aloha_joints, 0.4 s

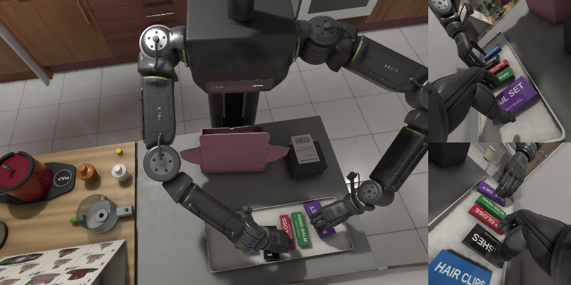R joints 67 6 -99 59 104 -40 -48, 513 99 52, 0 0 -100, 3 100 0, 56, tips 13 5 105, 18 74 106, 3 74 105, -10 75 102, -23 76 91. L joints 78 64 -119 95 128 -28 -75, 440 274 52, 0 0 -100, -32 95 0, 68, tips 13 1 104, 18 -79 106, 3 -80 105, -10 -80 102, -24 -81 89. Torso joints 764. Base. Camera 639 -50 982, -47 -4 -88, 2 100 -5
[1.363, 1.118, -2.083, 1.650, 2.238, -0.487, -1.312, 0.84, 0.013, 0.001, 0.104, 0.018, -0.079, 0.106, 0.003, -0.080, 0.105, -0.010, -0.080, 0.102, -0.024, -0.081, 0.089, 1.173, 0.099, -1.729, 1.028, 1.811, -0.694, -0.840, 0.70, 0.013, 0.005, 0.105, 0.018, 0.074, 0.106, 0.003, 0.074, 0.105, -0.010, 0.075, 0.102, -0.023, 0.076, 0.091, 0.764, 0.000, 0.000, 0.000]

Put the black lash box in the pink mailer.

[1.249, 1.070, -2.031, 1.578, 2.281, -0.452, -1.386, 0.84, 0.013, 0.001, 0.104, 0.018, -0.080, 0.106, 0.003, -0.080, 0.105, -0.010, -0.080, 0.102, -0.024, -0.081, 0.089, 1.099, 0.065, -1.702, 0.926, 1.818, -0.687, -0.937, 0.70, 0.013, 0.005, 0.105, 0.018, 0.074, 0.106, 0.003, 0.074, 0.105, -0.010, 0.075, 0.102, -0.023, 0.076, 0.091, 0.764, 0.000, 0.000, 0.000]
